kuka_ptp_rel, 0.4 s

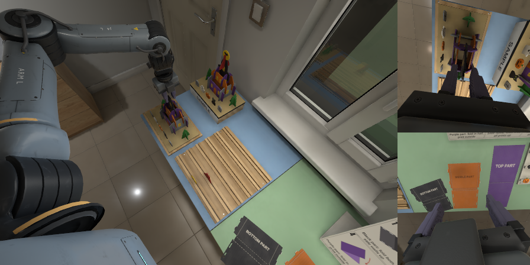R joints -36 129 9 124 -46 8 143, 370 -385 254, 0 0 -100, 0 -100 0, 94. L joints 110 71 -127 94 -72 5 13, 440 503 227, 0 0 -100, 99 -15 0, 28. Torso joints 555. Base. Head 47 63. Camera 203 47 843, 31 34 -89, 74 -68 0

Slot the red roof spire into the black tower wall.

R: PTP_REL {A1 0.05, A2 -0.02, A3 -0.04, A4 0.00, A5 -0.02, A6 0.01, A7 -0.04}
L: PTP_REL {A1 2.18, A2 0.82, A3 2.11, A4 4.06, A5 -3.89, A6 -0.33, A7 3.02}
